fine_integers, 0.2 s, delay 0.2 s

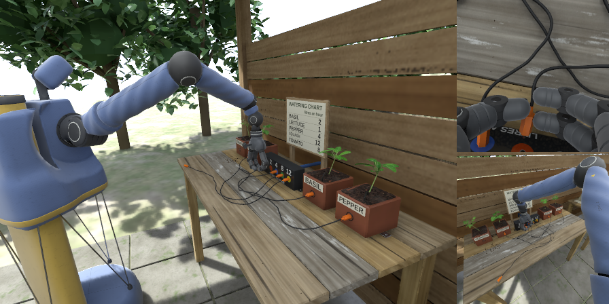R 510 -877 46, -8 -6 -100, 60 80 -9, 2, tips 0 -15 158, 15 9 159, -15 11 160. Base. Camera -626 -1305 524, 85 44 -29, 44 -89 -7
51025,-87738,4640,-9735,-29242,1217,223,0,-1452,15794,1517,927,15946,-1517,1115,16031,0,0,0

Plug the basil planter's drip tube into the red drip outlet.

51232,-87987,4573,-9757,-29332,1288,0,0,-1289,15652,1517,824,15879,-1517,823,15826,3,-2,2
